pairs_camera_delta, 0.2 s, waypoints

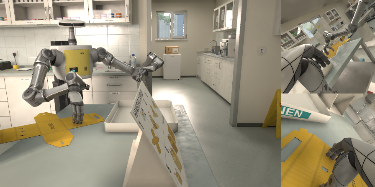R -345 138 1213, -10 99 14, 44 17 -88, 79, tips 11 3 134, 25 98 135, 6 99 135, -11 99 131. L 6 -89 1665, -29 94 -15, 58 30 76, 69, tips 12 -8 134, 25 -93 135, 6 -94 135, -11 -94 131. Base. Camera 1236, -2 -97 -22

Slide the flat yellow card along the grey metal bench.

R: position x=+19 y=+4 z=-1 rotation rx=-0.3 ry=-0.1 rz=-0.5 grip=-2 thumb thumb_x=+0 thumb_y=+1 thumb_z=+0 index index_x=-1 index_y=+0 index_z=+0 middle middle_x=+0 middle_y=+0 middle_z=+1 ring ring_x=+0 ring_y=+0 ring_z=+0 | L: position x=+0 y=+0 z=+0 grip=+1 thumb thumb_x=+0 thumb_y=+0 thumb_z=+0 index index_x=+0 index_y=+0 index_z=+0 middle middle_x=+0 middle_y=+1 middle_z=+0 ring ring_x=+0 ring_y=+0 ring_z=+0 | base forward=-11 left=-7 turn_left=-0.2
